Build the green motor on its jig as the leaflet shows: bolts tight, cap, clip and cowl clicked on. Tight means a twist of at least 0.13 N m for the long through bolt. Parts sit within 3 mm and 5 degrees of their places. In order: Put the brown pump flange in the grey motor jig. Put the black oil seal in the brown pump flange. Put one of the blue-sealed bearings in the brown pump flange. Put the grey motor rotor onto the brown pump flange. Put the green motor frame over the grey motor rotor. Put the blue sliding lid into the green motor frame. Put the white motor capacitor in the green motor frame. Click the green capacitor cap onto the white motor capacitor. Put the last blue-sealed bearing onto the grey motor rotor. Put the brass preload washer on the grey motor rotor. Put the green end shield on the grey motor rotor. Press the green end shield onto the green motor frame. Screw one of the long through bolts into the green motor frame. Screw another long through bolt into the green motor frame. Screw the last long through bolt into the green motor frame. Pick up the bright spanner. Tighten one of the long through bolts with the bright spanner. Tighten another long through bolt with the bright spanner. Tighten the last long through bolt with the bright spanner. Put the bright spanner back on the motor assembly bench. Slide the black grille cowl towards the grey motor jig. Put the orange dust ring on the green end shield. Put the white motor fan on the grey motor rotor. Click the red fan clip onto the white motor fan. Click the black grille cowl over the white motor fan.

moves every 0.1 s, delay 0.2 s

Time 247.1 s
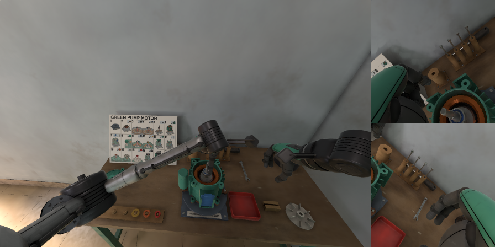C534 R568592319500600501497499600039t515520624i524574626m506573625r490540566l479539559e627543231 L519600338500600500493500400070t515512623i516397625m506456575r490460566l478461559e440581293

L455490510500511500500t500488501i500511500
L449489511500513500500t500486500
L446489511500514500500t500489496i500504497
L446491510500514500500t500491492i500506490e447487484
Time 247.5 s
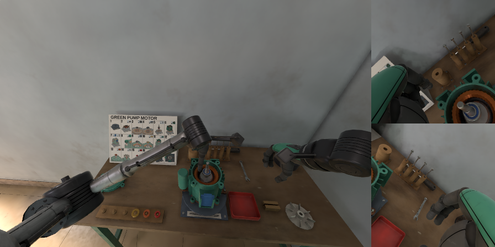C534 R568592319500600501497499600039t515520624i524574626m506573625r490540566l479539559e626543231 L506597341500600500482500402055t515502625i515409627m506457575r490460566l478461559e424580291

L447499506500513500500t501489484i501511482
L448509501500513500500t501490491i500507493
L454523493500512500500t499495499i500504499m500500498r500500499l501500499
L460533488500510500500t499498496i500501496m499500500r501500500l501500500
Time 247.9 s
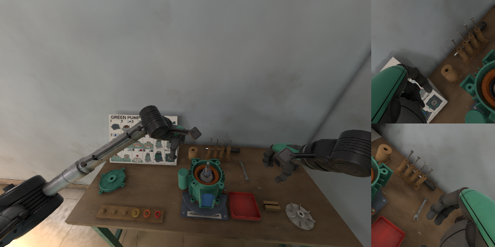C534 R568592319500600501497499600039t515520624i524574626m506573625r490540566l479539559e627543231 L487594344500600501465501406037t516489616i515419615m506457575r490460566l478461559e408577285

L465540483499508500500t499499497i500502497m500500499r500500499
L469542482499507500500t500495497i500505498m500500497r500500497l500500498
L471543481500507500500t500501499i500499499m500500501r500500501l500500501
L471543481500507500500t500500501i500501499m500500501r500500501l500501500
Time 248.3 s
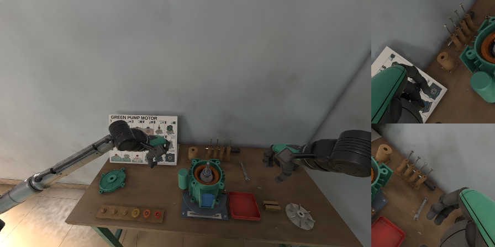C534 R568592319500600501497499600039t515520624i524574626m506573625r490540566l479539559e627543231 L471606339500600500452500412029t515483609i516422610m506457574r490460566l479461559e391573270

L470543481500507500500t500503498i500497497m500500502l500500501
L470543481500507500500t500500499i500500499
L470543481499507500500t501495498i501504499m500500497r500500498l500499498
L470543481499507500500t501501499i500499499m500500501r500500501l501500500
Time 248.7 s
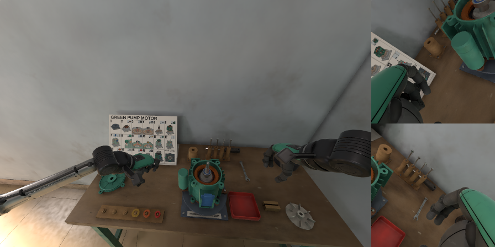C534 R568592319500600501497499600039t515520624i524574626m506573625r490540566l479539559e627543231 L457625331500600501442500418028t515483608i516423608m506457574r490460566l479461559e379564255

L471542482500507500500i500498499m500500501r500500501
L474541483500507500500l500500501
L480538487500505500500l500500501
L487535492500503500500
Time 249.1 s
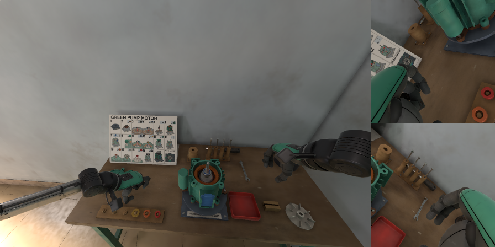C534 R568592319500600501497499600039t515520624i524574626m506573625r490540566l479539559e627543231 L447640324500600500435500424028t516483607i516423607m506457574r490460566l479461559e376559251

L495529496
L498523499
L500513500
hold
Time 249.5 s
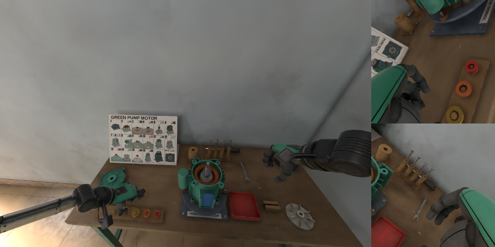C534 R568592319500600501497499600039t515520624i524574626m506573625r490540566l479539559e627543231 L441656320500600500431500427030t516484607i516422607m506457574r490460566l479461560e377563250

hold
hold
L500513498
L500526496
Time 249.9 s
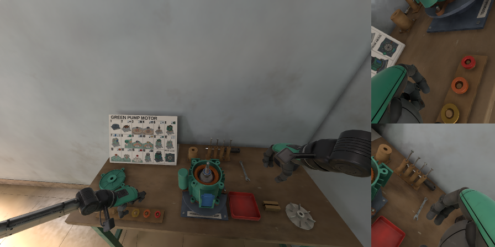C534 R568592319500600501497499600039t515520624i524574626m506573625r490540566l479539559e627543231 L440658320500600500431500427030t516484607i516422607m506457574r490460566l479461560e378564250

L501531496
L500524499
L500514500
hold
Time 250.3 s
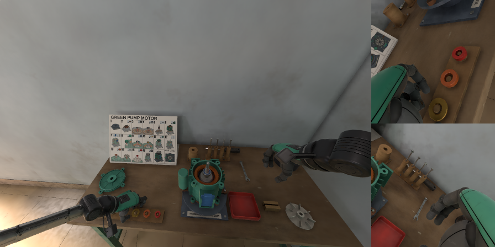C534 R568592319500600501497499600039t515520624i524574626m506573625r490540566l479539559e627544231 L441668318500600500431500427030t516484607i516422607m506457574r490460566l479461560e381571250

hold
hold
Lt500495499i500505500
hold
Li500505500
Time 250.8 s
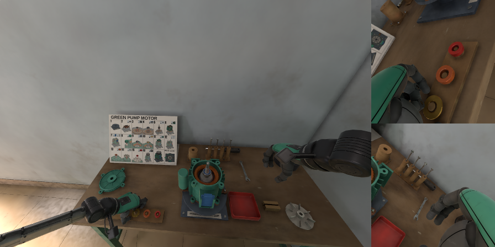C534 R568592319500600501497499600039t515520624i524574626m506573625r490540566l479539559e627543231 L440670318500600500431500427030t516484607i516422607m506457574r490460566l479461560e381571250

Lt500497500i500505500
Li500505500
Lt501498500i501505500
Lt501498500i501505500
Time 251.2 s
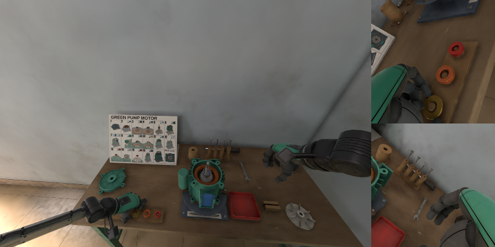C534 R568592319500600501497499600039t515520624i524574626m506573625r490540566l479539559e627543231 L440670318500600500431500427020t516478606i517430607m506457574r490460566l479461560e381571250

Lt500499500i500501500
Lt500497499i500502499m500500498r500500498l500500498
Lm500500497r500500497
Lt500496499i501505498m500500497r500500497l501500497
Lm500500497r500500497
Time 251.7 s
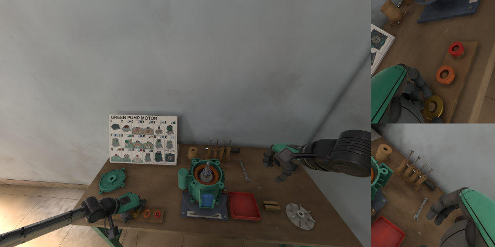C534 R568592319500600501497499600039t515520624i524574626m506573625r490540566l479539559e627543231 L440670318500600500431500427017t517477606i517432608m506456573r490460565l479461559e381571250

Lm500500497r500500497l501499498
Lm500500497r500500497l500500498
Lm500500497r500500497l500500498
L500498500
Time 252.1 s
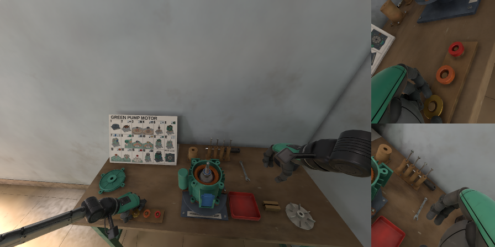C534 R568592319500600501497499600039t515520624i524574626m506573625r490540566l479539559e627543231 L440670318500600500431500427017t517476606i517432607m506456569r490460562l479460556e381571250

L500489500m500500497r500499498l500499498
L500477500
L499462500
L500451499m500499499r499499499l500499499
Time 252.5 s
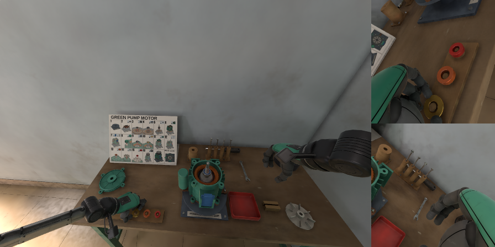C534 R568592319500600501497499600039t515520624i524574626m506573625r490540566l479539559e627544231 L440668318500600500431500427016t517476606i517433607m506456566r490460559l479460554e381570249

L500444499
L500443499
L500442500
L500442499
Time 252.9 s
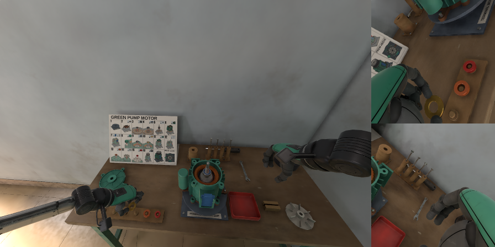C534 R568592319500600501497499600039t515520624i524574626m506573625r490540566l479539559e627543231 L440647318500600500431500427016t517475607i517433607m506455564r490459558l478459552e374553249

L500441499
L502442500
L511445502
L522451505
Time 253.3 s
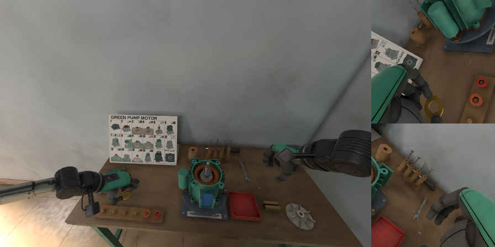C534 R568592319500600500497500600039t515520624i524574626m506573625r490540566l479539559e627544231 L440624318500600500432500427016t517475607i517433607m506455564r490459558l478459552e372532248

L537463509499501500500
L547476512e507574520
L553486514500500500500e521590531
L555490515e534582538
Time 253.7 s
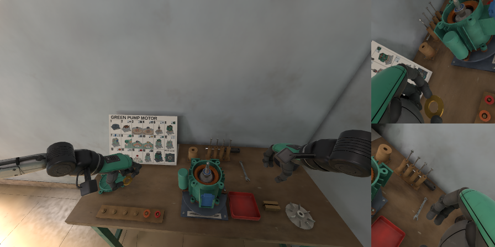C534 R568592319500600501497499600039t515520624i524574626m506573625r490540566l479539559e626544231 L449607321500600500431500427016t517475607i517433607m506455564r490459558l478459552e372534249

L556492515
L558493514
L558493513
L557493513
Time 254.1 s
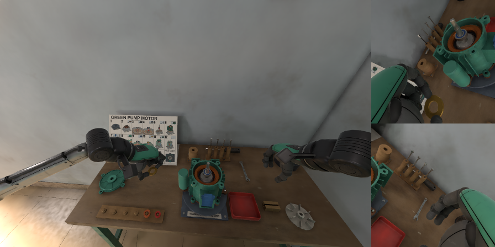C534 R568592319501600501497499600039t515520624i524574626m506573625r490540566l479539559e627544231 L471603326500600499431500427016t517475607i517433607m506455564r490459558l478459552e384567263

L556492513
L556492513
L555493513
L552495512
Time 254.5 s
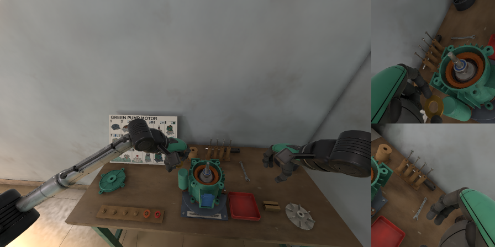C534 R568592319501600501497500600039t515520624i524574626m506573625r490540566l479539559e627544231 L496600333500600499431499427016t517475607i517433607m506455564r490459558l478459552e410580284

L543503510
L532512508
L517519504
L505520502
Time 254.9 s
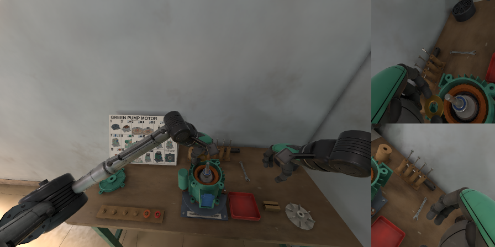C534 R568592319500600501497499600039t515520624i524574626m506573625r490540566l479539559e626544231 L516600338499600499431499428016t517475607i517433607m506455564r490459558l478459552e427581291

L499515500
hold
hold
hold
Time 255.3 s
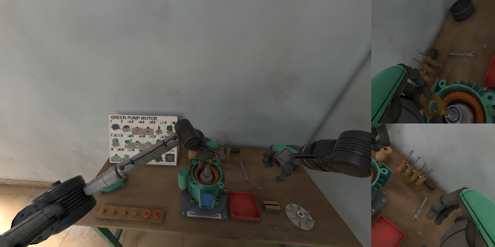C534 R568592319500600501497499600039t515520624i524574626m506573625r490540566l479539559e627544231 L519606339499600500431499427016t517475607i517433607m506455564r490459558l478459552e428583290

L500500501498500500500
L499501502495500501500
L499502502494500502500
L500503501
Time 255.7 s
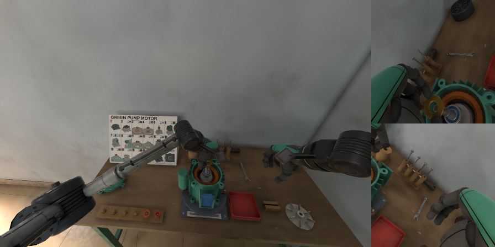C534 R568592319500600501497499600039t515520624i524574626m506573625r490540566l479539559e626544231 L518606339500600499431499427016t517475607i517433607m506455564r490459558l478459552e428583290

L501505500t499497498i500503500r500499500
L500506500
L499506500
L499506500
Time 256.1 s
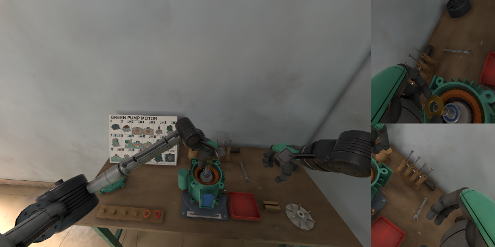C534 R568592319500600501497499600039t515520624i524574626m506573625r490540566l479539559e627544231 L518608339498600494431494428016t517475607i517432608m506455564r490458558l478459552e429582290

L500506500499500500500
L500506500
L500505500
L500506500
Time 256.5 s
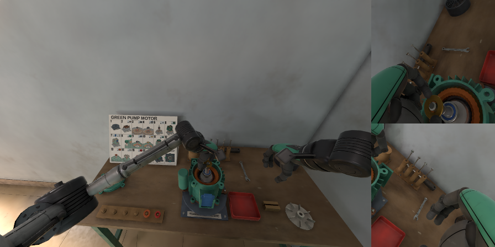C534 R568592319500600501497499600039t515520624i524574626m506573625r490540566l479539559e627544231 L518610339498600493431494428016t516475607i517432608m506455564r490458558l478459552e429583290

L500506500
L500506500
L500505500
L500503500
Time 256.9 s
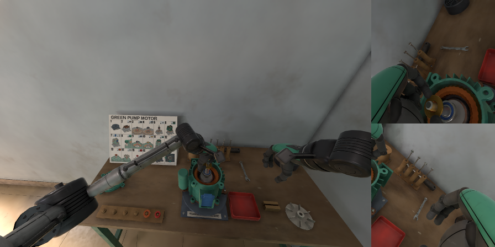C534 R568592319500600501497499600039t515520624i524574626m506573625r490540566l479539559e627544231 L518613339498600493431493428016t516475607i517432608m506455564r490458558l478459552e429584289

hold
L500500500
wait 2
L500501500
L500503500
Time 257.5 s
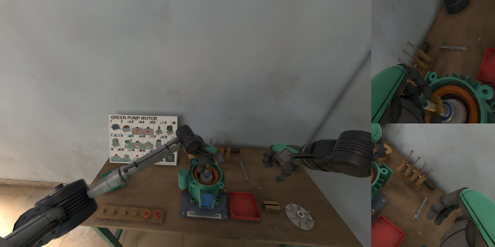C534 R568592319500600501497499600039t515520624i524574626m506573625r490540566l479539559e627544231 L518614339498600493431493428016t516475607i517432608m506455564r490458558l478459552e429584289

L500505499
L500506499
L499506500
L499506500i501505498
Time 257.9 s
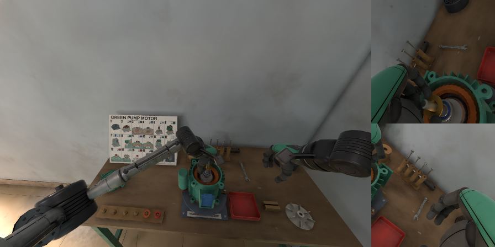C534 R568592319500600501497499600039t515520624i524574626m506573625r490540566l479539559e627544231 L518616339498600493431493428016t516475606i517432608m506455564r490458558l478459552e429585288

L500506500
L500506499
L500506499
L500506500
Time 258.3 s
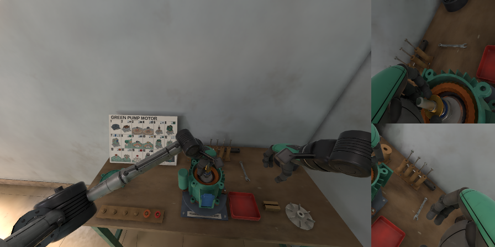C534 R568592319500600501497499600039t515520624i524574626m506573625r490540566l479539559e627544231 L518619339498600493431493428016t516475606i517432608m506455564r490458558l478459552e429585288

L500506500
L500506500
L500506500
L500506500
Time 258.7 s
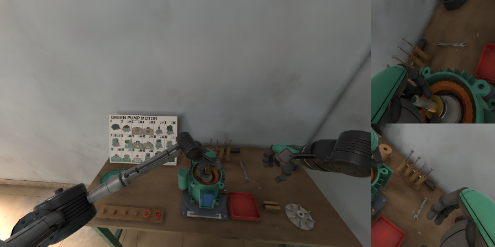C534 R568592319500600501497499600039t515520624i524574626m506573625r490540566l479539559e627544231 L518621339498600493431493428016t516475606i517432608m506455564r490458558l478459552e429586287

L500500500
hold
L500499500
hold
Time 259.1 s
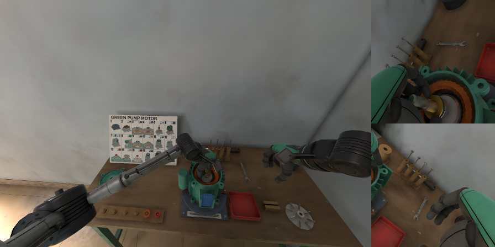C534 R568592319500600501497499600039t515520624i524574626m506573625r490540566l479539559e627544231 L518622339498600493431493428016t516475606i517432607m506455564r490458558l478459552e429586287

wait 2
Lt500498499i501504499
Lt500499500i500502500
Lt500501500i500499500
hold
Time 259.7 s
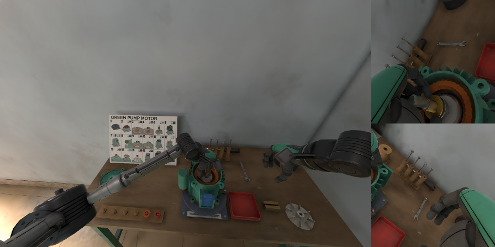C534 R568592319500600501497499600039t515520624i524574626m506573625r490540566l479539559e627544231 L518622339498600493431493428016t517475607i517432608m506455564r490458558l478459552e429586287

Lt500502500i500498500
Lt500503500i500498500
Lt499504500i499496500
hold
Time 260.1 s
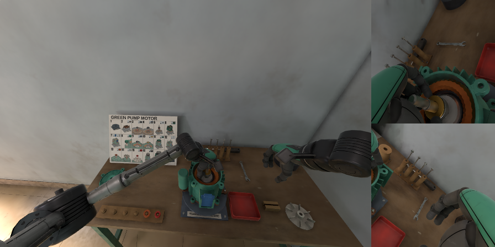C534 R568592319500600501497499600039t515520624i524574626m506573625r490540566l479539559e627544231 L518622339498600493431493428019t516477607i517430608m506455564r490458558l478459552e429586287

hold
hold
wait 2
L499484500t500504500i500496499m500501503r500500502l500501502
L499466499t500507503i499493503m500502505r500500504l500501504
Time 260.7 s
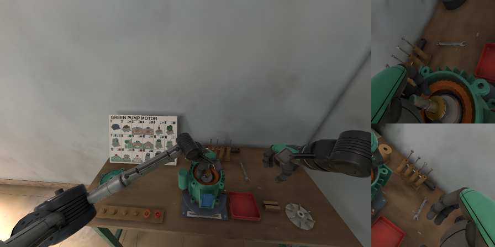C534 R568592319500600501497499600039t515520624i524574626m506573625r490540566l479539559e627544231 L518622339498600493431493428024t516480607i516427608m506455564r490458558l478459552e429586287

L500451499m500501508
L499447499m500500507r500500503l500500503
L492450501500498500500
L482461503500496500500r500500502l500500502
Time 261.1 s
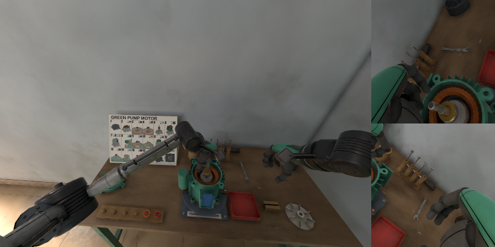C534 R568592319500600501497499600039t515520624i524574626m506573625r490540566l479539559e627544231 L518608339498600493431494428033t516487609i515420611m506457571r490458561l478460556e429583290

L467487506500492501500r500500502
L455510508500490501500l501500501
L448523509500488500500r500501501
L447524509501488500500r500501501l501501501
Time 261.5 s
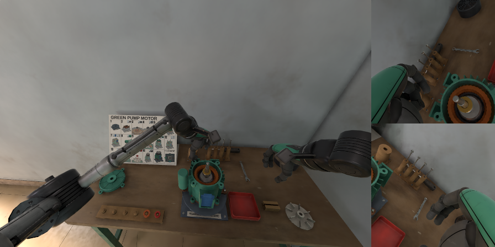C534 R568592319500600501497499600039t515520624i524574626m506573625r490540566l479539559e626544231 L506598341498600493439494421034t516487610i515420611m506457574r490458564l478460558e422580290

L448524509501487500500
L448524510501488501500r500501501e463498475
L448524510500488501500e465495475
L448524509500488501500e468494475
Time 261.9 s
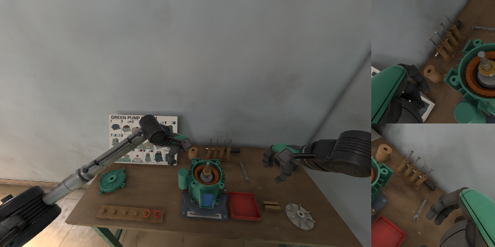C534 R568592319500600501497499600039t515520624i524574626m506573625r490540566l479539559e627544231 L488606344500600494451495413034t516487610i515420611m506457574r490459565l479461559e411581282

L448524509501487500500e471493475
L448524509501487500500
L448524509501488500500
L448524509501488500500
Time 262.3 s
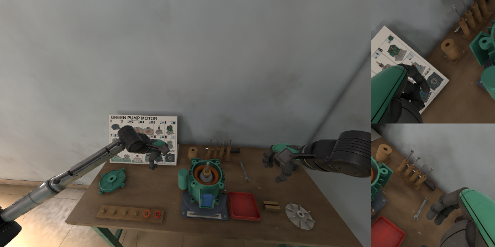C534 R568592319500600500497500600039t515520624i524574626m506573625r490540566l479539559e627543231 L467616347500600495467496406034t516487610i515420611m506457574r490460566l479461559e397579272

L448524509501488501500
L448524509501487501500
L448524509501487500500
L448524510501488500500
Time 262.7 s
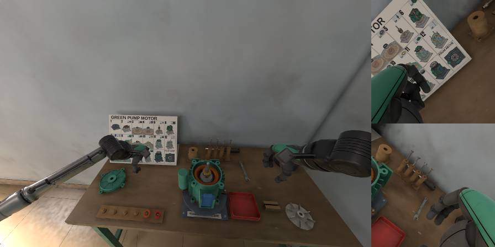C534 R568592319500600501497499600039t515520624i524574626m506573625r490540566l479539559e627544231 L443626351500600497485497401034t516487610i515420611m506457574r490460566l479461559e387575262

L448524509501488500500
L448523509501488501500
L448524509501487501500
L449524510501487501500
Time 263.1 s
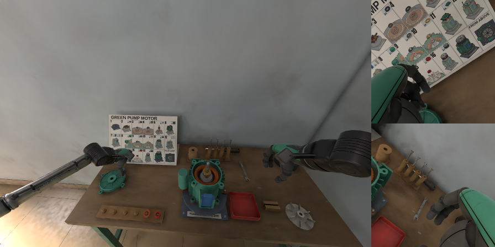C534 R568592319500600501497499600039t515520624i524574626m506573625r490540566l479539559e627544231 L422636355501600498502498400034t516487610i515420611m506457574r490460566l479461559e384572257

L450524509501488500500
L453523508501489500500
L462525506501491501500
L474527505501494501500
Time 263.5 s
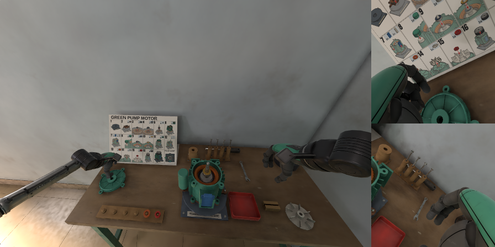C534 R568592319500600501497499600039t515520624i524574626m506573625r490540566l479539559e627544231 L402646358501600499519499402034t516487610i515420611m506457574r490460566l479461559e384573256

L488527503e509510505
L496523501
L500514500500499500500
hold
